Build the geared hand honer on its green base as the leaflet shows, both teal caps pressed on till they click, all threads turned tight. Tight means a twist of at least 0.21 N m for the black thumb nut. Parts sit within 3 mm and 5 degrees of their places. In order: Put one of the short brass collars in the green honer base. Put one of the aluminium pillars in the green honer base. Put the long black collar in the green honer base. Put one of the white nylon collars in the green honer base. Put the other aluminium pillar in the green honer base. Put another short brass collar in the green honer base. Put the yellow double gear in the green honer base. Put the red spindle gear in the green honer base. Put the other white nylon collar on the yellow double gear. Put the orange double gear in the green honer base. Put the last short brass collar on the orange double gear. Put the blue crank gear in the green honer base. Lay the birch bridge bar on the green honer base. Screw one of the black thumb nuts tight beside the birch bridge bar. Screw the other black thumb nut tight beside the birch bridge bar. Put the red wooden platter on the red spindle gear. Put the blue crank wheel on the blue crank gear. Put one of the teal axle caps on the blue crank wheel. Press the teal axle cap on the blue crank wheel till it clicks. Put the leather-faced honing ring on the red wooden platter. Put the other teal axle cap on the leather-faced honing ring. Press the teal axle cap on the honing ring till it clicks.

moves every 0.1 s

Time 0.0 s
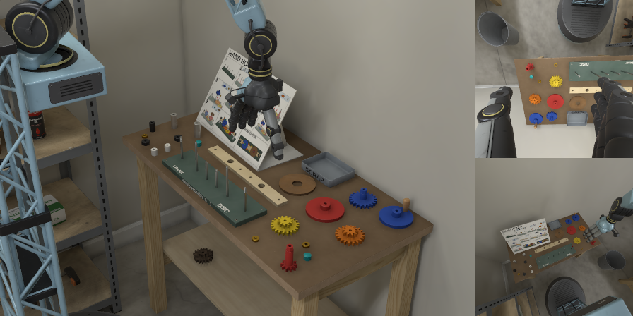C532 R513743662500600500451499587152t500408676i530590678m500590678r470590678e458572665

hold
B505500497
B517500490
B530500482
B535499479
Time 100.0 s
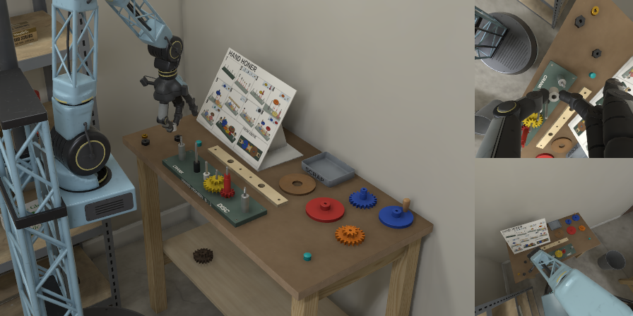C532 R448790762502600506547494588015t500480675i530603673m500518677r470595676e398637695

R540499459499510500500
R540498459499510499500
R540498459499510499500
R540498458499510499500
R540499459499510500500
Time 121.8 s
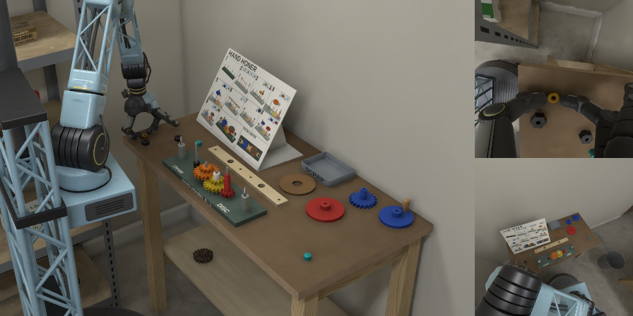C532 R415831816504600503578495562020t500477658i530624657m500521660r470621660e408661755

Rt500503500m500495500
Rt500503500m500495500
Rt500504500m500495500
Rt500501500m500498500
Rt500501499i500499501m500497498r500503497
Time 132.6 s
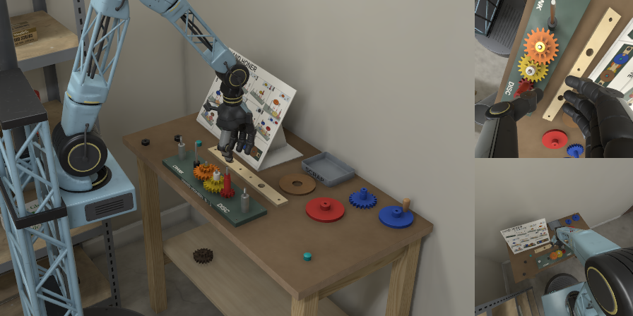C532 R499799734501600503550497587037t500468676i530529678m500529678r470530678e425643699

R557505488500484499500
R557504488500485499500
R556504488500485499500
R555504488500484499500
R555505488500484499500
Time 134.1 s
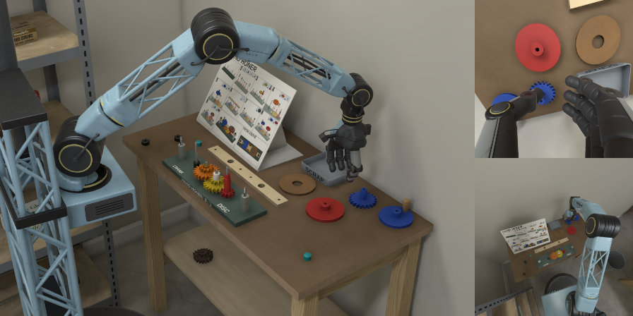C532 R585805715498600504468495595037t500468676i530529678m500529678r470530678e484681687

R544510492501486499500
R533515493501488499500
R518516496500491499500
R507514499500494499500
R501509501
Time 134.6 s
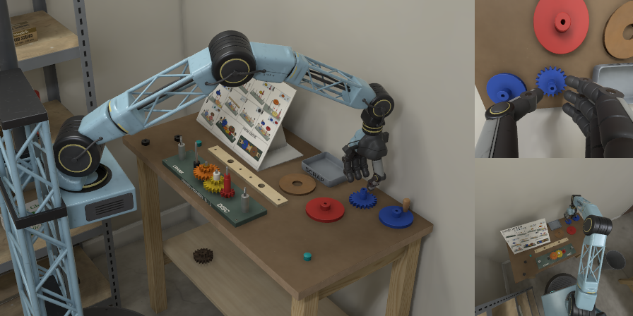C532 R597812712497600505452494588037t500468676i530529678m500529678r470530678e495697685

hold
hold
hold
R500506499
R500513499
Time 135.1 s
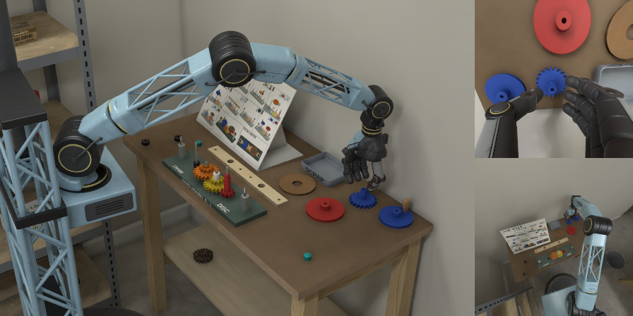C532 R597814712498600505452495588037t500468676i530529678m500529678r470530678e495697685

R500519499
R500520499
R500519500
R500515500
R500509500
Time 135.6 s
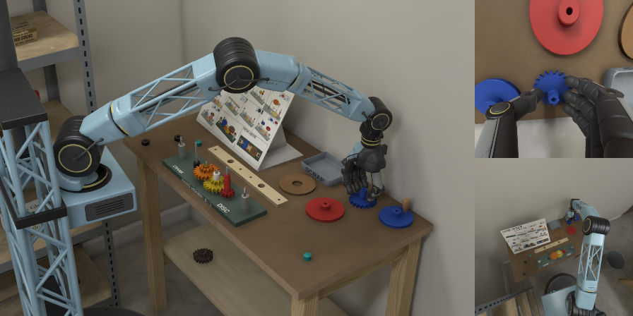C532 R597823712498600505452495588037t500468676i530529678m500529678r470530678e498701685

hold
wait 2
Rt500502500i500499500m500499500r500499500
Rt500505500i500496500m500496500r500495500
Rt500509500i500492500m500492500r500492500
Rt500511500i500490500m500490500r500489500
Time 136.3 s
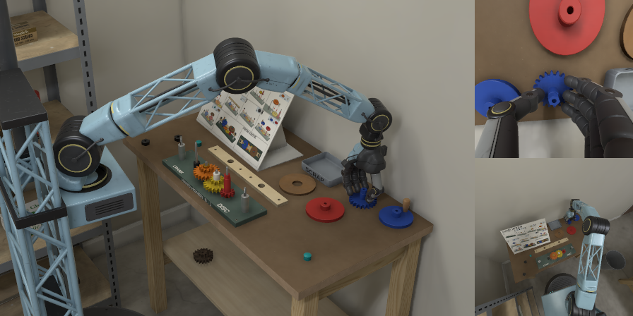C532 R597824712498600505452495588031t500472676i530526678m500526678r470526678e498702685

Rt500511500i500489500m500489500r500489500
Rt500505499i500498500m500498500r500498500
Rt500511495i500496498m500495498r500495498
Rt500518492i500494497m500491496r500493497
R499499500t500518492i500492497m500489496r500492497
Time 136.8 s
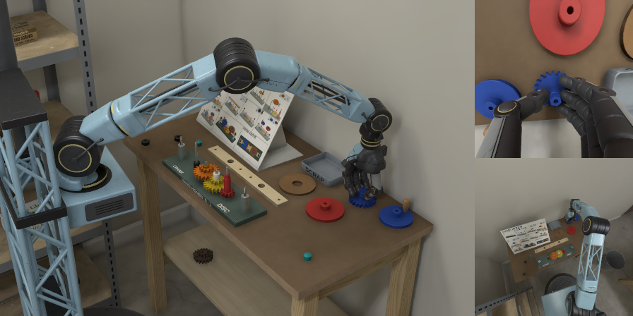C532 R597823712498600505452495588016t500482674i530516676m500521678r470516677e498702685

R499493500t500516493i500493498m500486495r500493497
R498487501499502500500t500514494m500483495r500496499
R491478503499506500500t500512495m500481494r500497499
R481473506500510500500i500498500
R467473509500512500500m500480493
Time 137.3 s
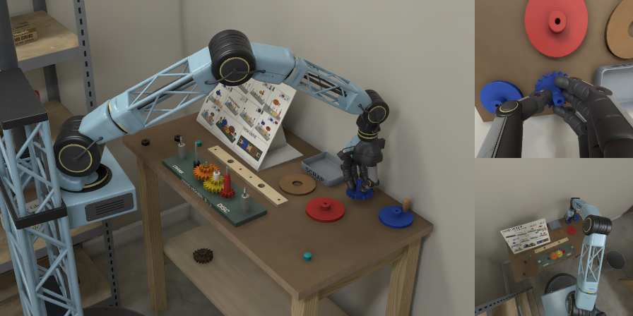C532 R593816713498600505459495591015t500486673i530509674m500524679r470508674e494694686

R455480512500513500500r500499500
R447484515500513500500
R445485515500514501500
R445485515500514501500
R446486516500514501500
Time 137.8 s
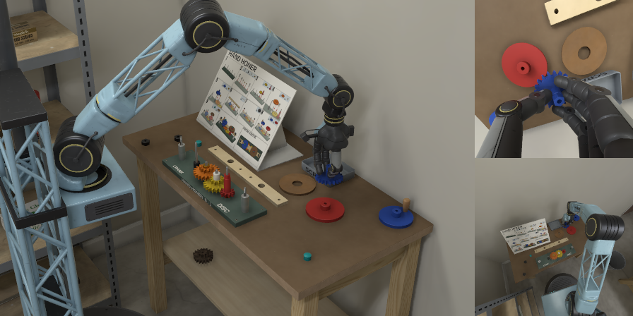C532 R568807720500600505482495598014t500486673i530508674m500524679r470508674e476672690

R445485517500514501500t500512496m500479493
R445485516500514501500
R446485515501513501500
R446485515501513501500t500512495i500499500m500478492r500499500
R446485516500514501500
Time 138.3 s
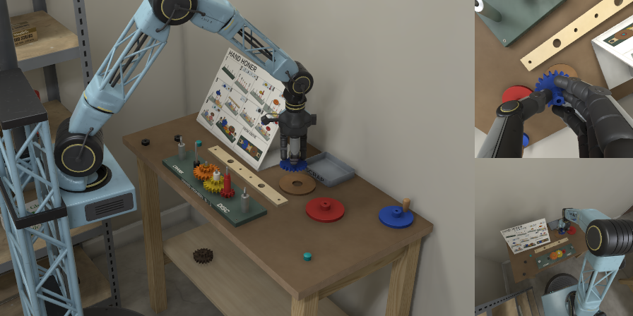C532 R540800729501600505507494600014t500486674i530508674m500524679r470507674e455656694

R446485517500514501500
R446485516500514501500t500511496
R446485515500513501500t500510496
R445486516500513501500t500509497r500501501
R445486516500514501500i500501501m500479493
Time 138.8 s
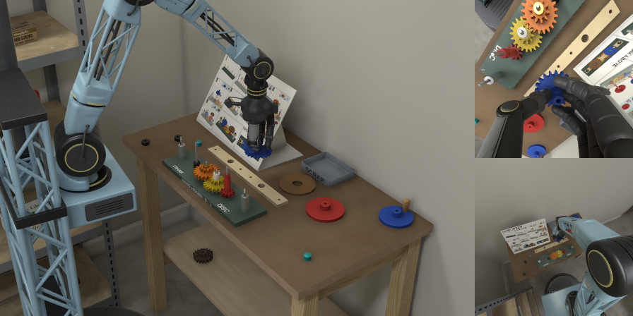C532 R512792737502600505531495595014t500485674i530507674m500523679r470507674e432645697

R446485516500514501500t500509497
R446485516500513501500t500509497m500482494
R446486516500513501500t500508497i500501500m500484494r500501500
R445486516501514501500t500507498i500502501m500485495r500502501
R447485516501514501500t500506498m500486495r500503501
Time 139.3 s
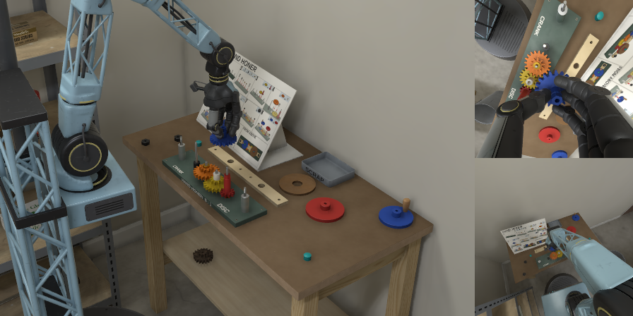C532 R484785745504600504553495584015t500484675i530509675m500522679r470508675e409638694

R449487515500513501500t500505498i500502501
R459495512500511501500t500505498i500502500
R470503509500510501500t500504498i500502500
R484510505500508501500t500505498m500485495
R493513503500505501500t500507498
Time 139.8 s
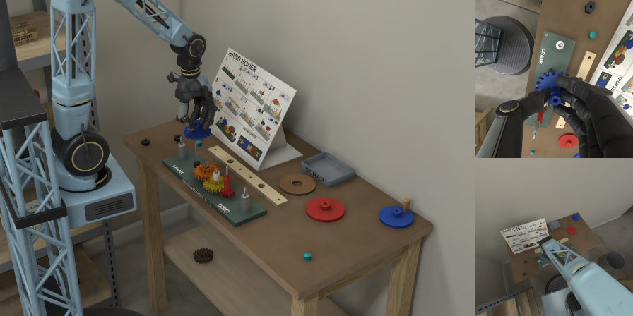C532 R465783751504600503569495572015t500482676i530512676m500521678r470510676e398637691

R498509501t500510497i500499500m500485495r500499500
R500503500t500511496i500498500
Rm500484495
Rm500485495r500499500
Rt500508497m500486495r500501500
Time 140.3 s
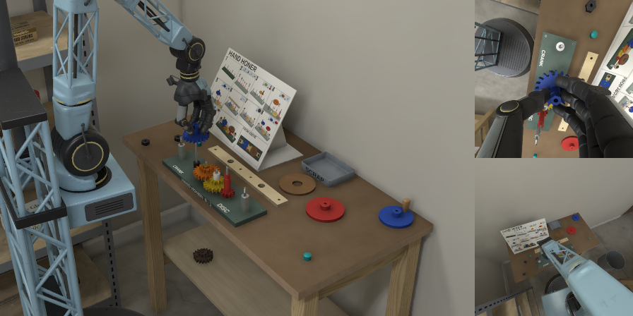C532 R465786751504600503570495571015t500483676i530510676m500521679r470510676e400637692

R500503500499497501500t500507497i500501500m500487495
R500506499498494501500t500506498m500488496
R501509500497491501500i500502500
R500510500497491501500m500486495
R500510500498494501500
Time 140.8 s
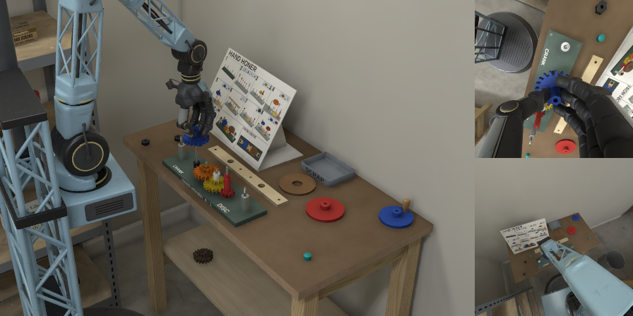C532 R465789751502600500562499578015t500482676i530511676m500521679r470511676e404637695

R500510499t500507497
R500512499t500508497i500499500
R500515500m500485495
R500521500r500499500
R500526500t500509497
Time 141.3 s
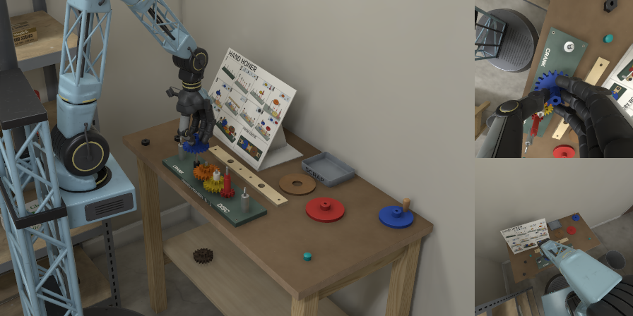C532 R465796751501600499561500579015t500482676i530511676m500520679r470511676e410639699

R500527500
R500525500t500508497m500486495
R500518500
R500513500t500507497m500488495r500501500
R500509500i500501500m500487495
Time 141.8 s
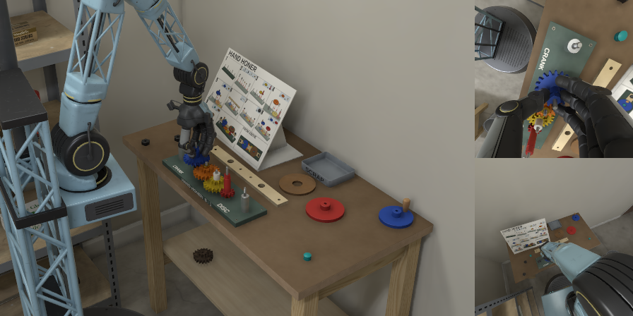C532 R465808751501600499561500580015t500482676i530511676m500520679r470510676e419642705

R500508500
Rt500508497m500486495
Rt500511496i500499500r500499500
Rt500513496i500497500m500485495r500498500
Rt500513495i500497499r500497499
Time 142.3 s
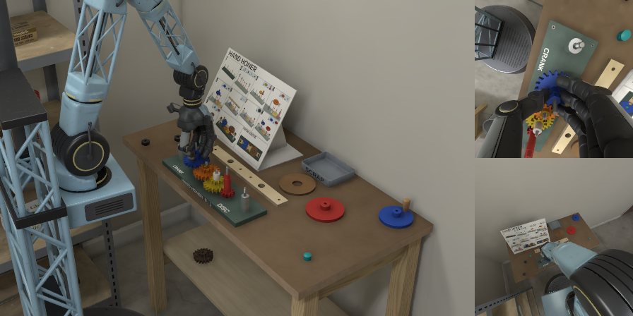C532 R465810751501600500561500579015t500482676i530511676m500520678r470510676e421642706

Rt500510496i500498499m500488496r500499499
Rt500503499i500501500m500496499r500501500
R501500500t500499500i500503501m500500499
R501499500t500499500m500501500r500503501
Rt500499500i500503501
R500499500t500499500i500503500m500501500r500503500
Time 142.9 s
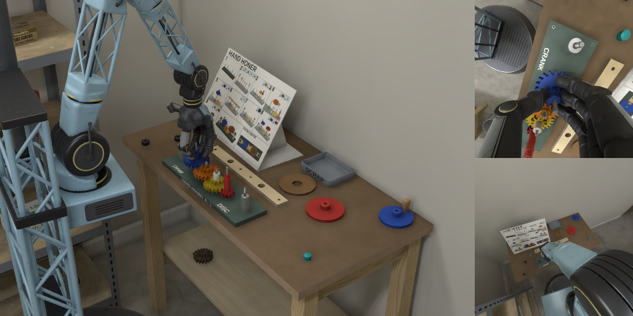C532 R465809751501600500561500580018t500480676i530512676m500522679r470511676e420642706

R500498500t500497500i500504500m500503500r500504500
R500494500t500493500i500509501m500506500r500510501
R500488500t500489499i500513501m500508499r500514501
R501474500500503500500i500513501m500508499r500514501
R503461500501505500500m500504500r500510502
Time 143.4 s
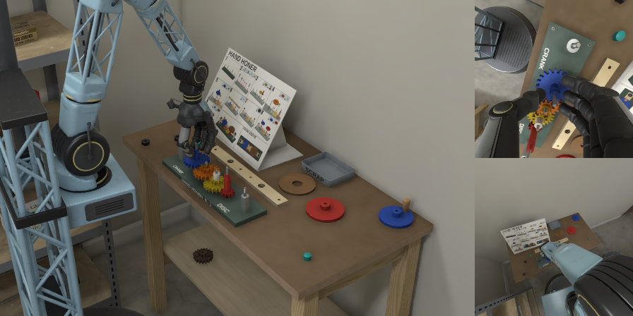C532 R465804751501600499562500579034t500471676i530524677m500529678r470524677e416641703

R511458500501507500500t500497500i500505501m500501500r500505501
R521465499501509500500m500499500
R535486500500510500500r500501500
R544506500500509500500i500501500
R548524500500508500500
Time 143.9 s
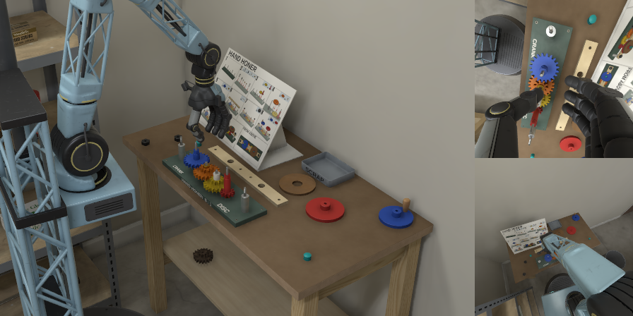C532 R478792751502600501573498569038t500468676i530529678m500530678r470529678e414640699

R548532500501507500500
R547536499501507499500
R546537500501507499500
R540537500500506499500
R530535500500505499500
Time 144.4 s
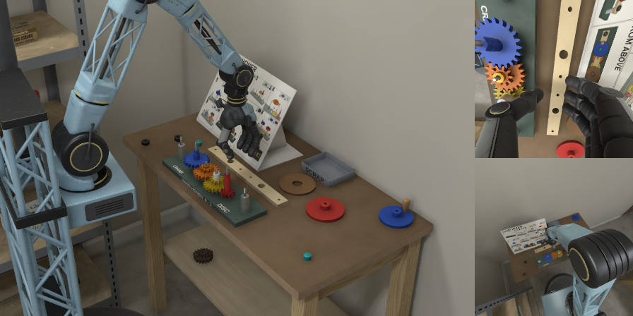C532 R501810750501600501581499559038t500468676i530529678m500530678r470529678e439650709

R518528500501504498500
R507520500501503499500
R501510500
hold
R500500500500500499500
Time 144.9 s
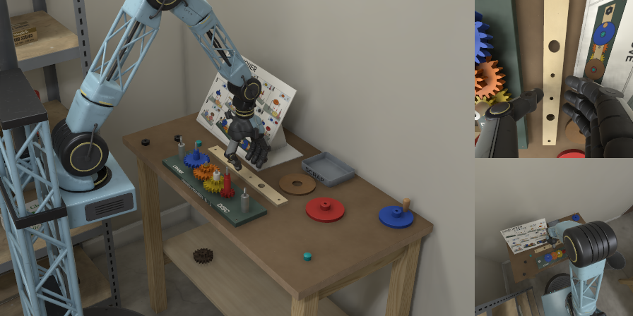C532 R506819751502600502583498555038t500468676i530529678m500530678r470529678e447655713

hold
hold
R500506500t500502500i500498500m500499500r500499500
R500512500500501500500t500504500i500496500m500495500r500496500
R500516500
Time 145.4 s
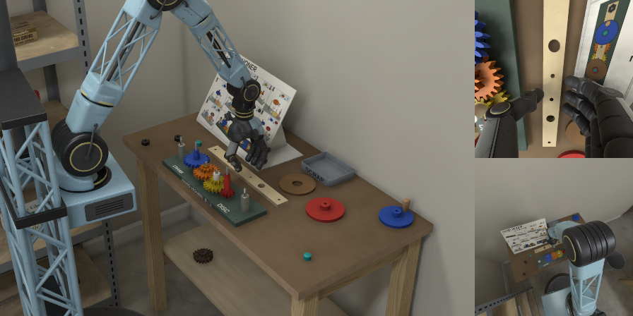C532 R506821750502600502584497555036t500470676i530528678m500529678r470528678e448656714

R500514500t500505499m500498500
R499509499t500501500r500499500
Rt500504499i500498500m500498500r500498500
Rt500500501i500499500m500499500r500500501
Rt500499501r500500501
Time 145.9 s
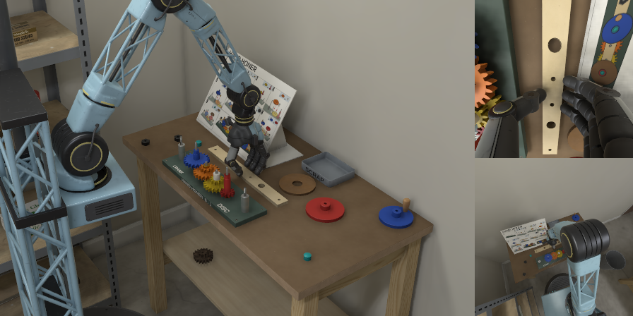C532 R506825750502600502584497555029t500473676i530525678m500525678r470525679e451658715

R501500500t500500501i500499500m500499500r500499500
Rt500504500i500495500m500496500r500495499
Rt500505500r500493499
Rt500505500i500495500m500495500
Rt500505500i500499500m500495500r500499500
Rt500505500i500501500r500501500
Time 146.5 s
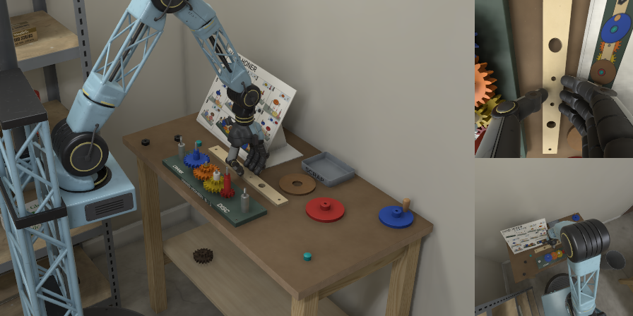C532 R506824750502600502584497555020t500478676i530521678m500521678r470521678e451658715

Rt500506500m500501500
Rt500505500r500501500
Rt500505500
Rt500506500i500499500m500499500
Rt500503499i500497499m500497499r500497499
Rt500507497i500494498m500494498r500494498
Rt500510494i500492497m500492497r500492497
Rt500511495
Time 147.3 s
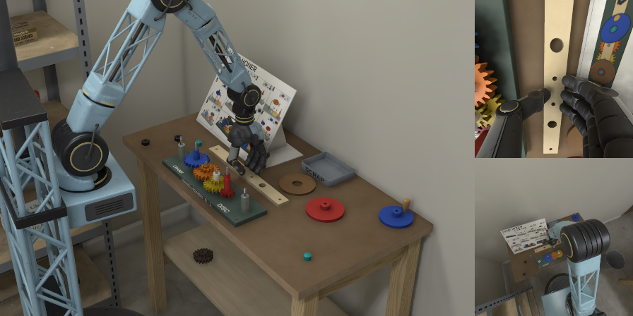C532 R506824750502600502584497555018t500481676i530523678m500523678r470523678e451658715

R499501500m500492498
R499496500m500492498
R499488500
R498475499
R496463497
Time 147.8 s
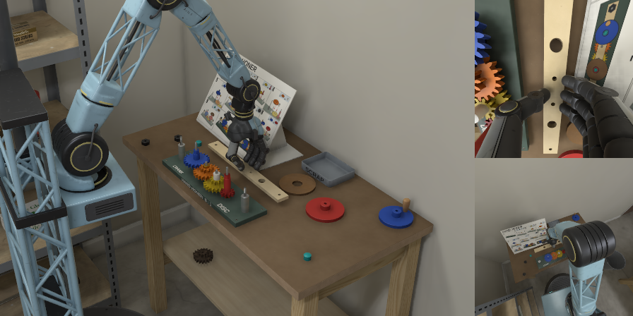C532 R505818750503600502584497555018t500481676i530523678m500523678r470523678e447655713

R490454494
R484451490500499500500
R476453485
R471458482
R466463479
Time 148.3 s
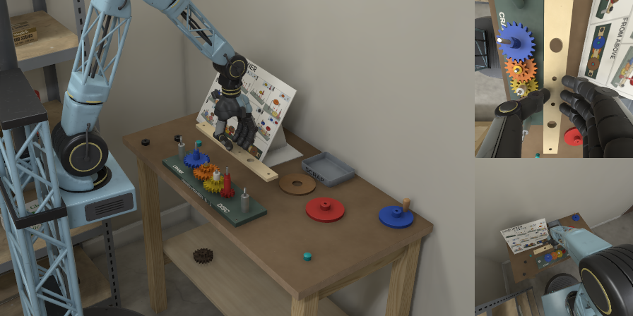C532 R494795744503600502583496555018t500481676i530523678m500523678r470523678e426643702

R464467477
R465471477
R469478480500499501500
R476492485
R484505490
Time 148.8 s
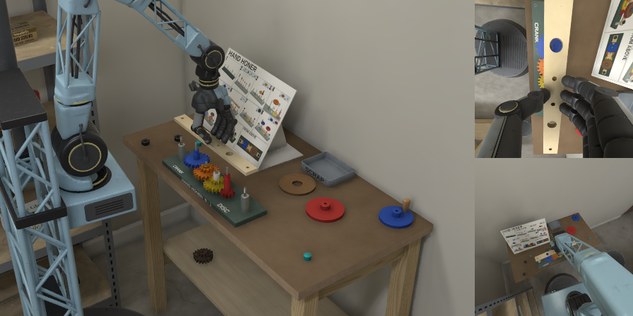C532 R479785734503600502583496556018t500481676i530523678m500523678r470523678e403637691

R492513495
R497514498
hold
hold
R500499500
